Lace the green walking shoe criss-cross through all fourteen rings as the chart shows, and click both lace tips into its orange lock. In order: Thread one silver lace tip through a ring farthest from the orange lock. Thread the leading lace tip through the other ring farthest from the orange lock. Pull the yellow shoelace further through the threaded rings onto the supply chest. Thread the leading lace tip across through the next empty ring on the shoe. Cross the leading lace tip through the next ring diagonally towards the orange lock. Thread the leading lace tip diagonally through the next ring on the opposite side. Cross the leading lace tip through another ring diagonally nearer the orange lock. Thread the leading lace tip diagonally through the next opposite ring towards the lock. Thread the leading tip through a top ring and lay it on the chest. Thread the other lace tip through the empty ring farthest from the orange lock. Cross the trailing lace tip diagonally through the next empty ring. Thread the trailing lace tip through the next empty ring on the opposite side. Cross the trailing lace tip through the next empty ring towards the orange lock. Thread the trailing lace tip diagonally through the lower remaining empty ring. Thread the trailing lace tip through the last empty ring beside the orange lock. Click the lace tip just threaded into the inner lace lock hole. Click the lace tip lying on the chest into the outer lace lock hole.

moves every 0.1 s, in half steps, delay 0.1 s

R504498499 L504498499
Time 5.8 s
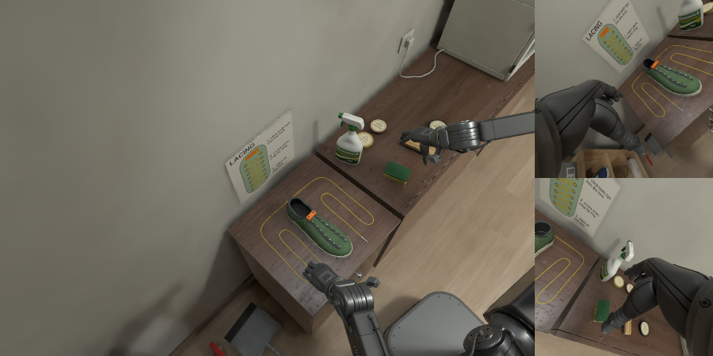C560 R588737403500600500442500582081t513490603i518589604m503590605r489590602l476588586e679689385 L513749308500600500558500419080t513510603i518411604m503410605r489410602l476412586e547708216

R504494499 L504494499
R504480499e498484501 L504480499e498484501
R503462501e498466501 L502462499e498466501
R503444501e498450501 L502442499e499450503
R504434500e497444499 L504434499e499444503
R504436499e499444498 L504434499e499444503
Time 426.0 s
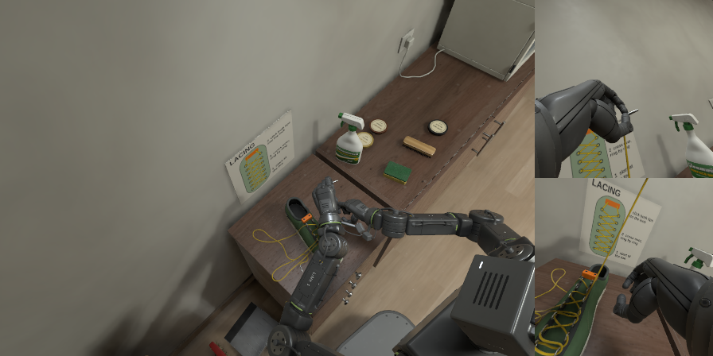C560 R532784372449586506455468583005t514527590i515552592m506536563r492534556l482532550e640772351 L523732381517543589531583453000t515468591i516456592m506463555r492465548l482465544e486760271

L511354513515506505500
L509354507513502506500
L508354503512500504500e483414550
L504352499510498503500
L502352495508496503500
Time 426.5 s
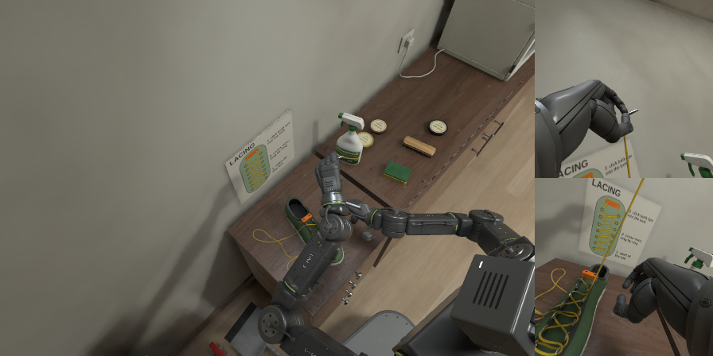C560 R532784372449586506455468583005t514527590i515552592m506536563r492534556l482532550e640771351 L525703383517536592528587460000t515468591i516456592m506463555r492465548l482465544e481743282

L499352492506494504500
L498352490506492504500e495398536
L497352488505490502500e500396534
L497352486505490502500e505394530
L497352486505490502500e508396527
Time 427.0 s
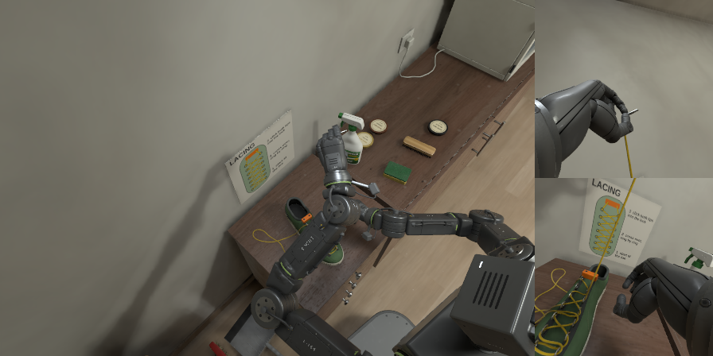C560 R532784372449586506455468583005t514527590i515552592m506536563r492534556l482532550e640771351 L524673382512533594528589465000t515468591i516456592m506463555r492465548l482465544e481723289

L497354486505490502500e515394522
L499358486505490502500e521400520
L499364487505490502500e522402513
L497376488505492502500
L497386488505492502500
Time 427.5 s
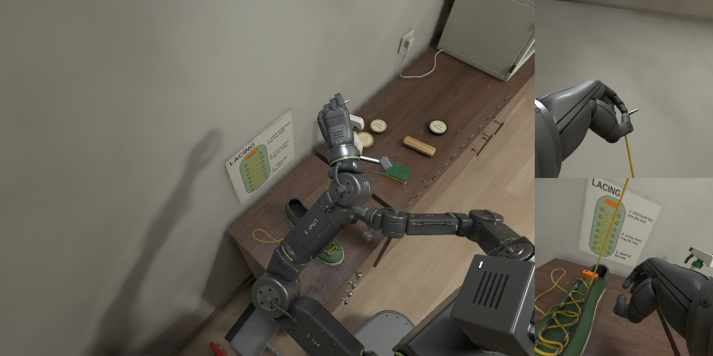C560 R532784372449586506455468583005t514527590i515552592m506536563r492534556l482532550e640772351 L523645380505531595529591469000t515468591i516457592m506463555r492465548l482465544e484702293

L498398490
L498408490504494500500
L499416492503494501500
L498420490503492501500
L499428492503494501500
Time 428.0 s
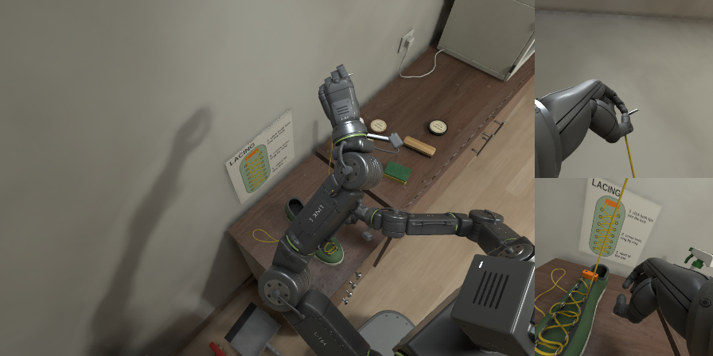C560 R532784372449586506455468583005t514527590i515552592m506536563r492534556l482532550e640772351 L522627379501529596529591472000t515468591i516457592m506463555r492465548l482465544e490689294

L499438492504496500500
L500458494503496501500
L500476494503498501500
Le500490496
hold
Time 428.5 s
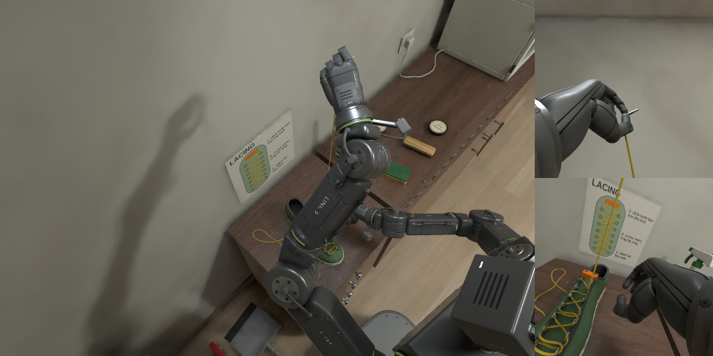C560 R533784372449586506455468583005t514527590i515552592m506536563r492534556l482532550e640772351 L522619379499528596529592474000t515468591i516457592m506463555r492465548l482465544e493684294

hold
hold
hold
hold
hold
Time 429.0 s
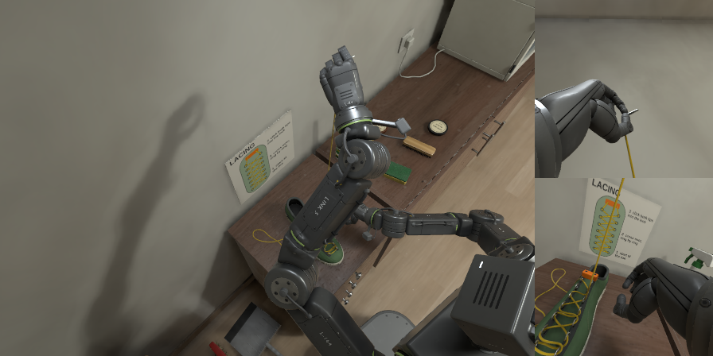C560 R532784372449586506455468583005t514527590i515552592m506536563r492534556l482532550e640771351 L522618379498527596529592474000t515468591i516457592m506463555r492465548l482465544e493683293

L500500496
hold
hold
hold
L500498496
hold
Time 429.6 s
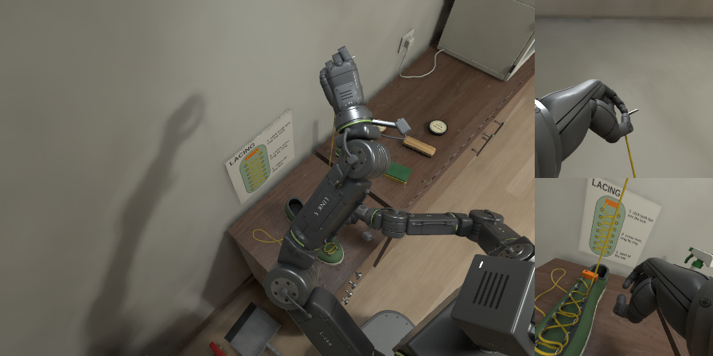C560 R532784372449586506455468583005t514527590i515552592m506536563r492534556l482532550e640771351 L522619379498527596529592474000t515468591i516457592m506463555r492465548l482465544e493683293

hold
L485500482
L467504466
L439508442
L416510421
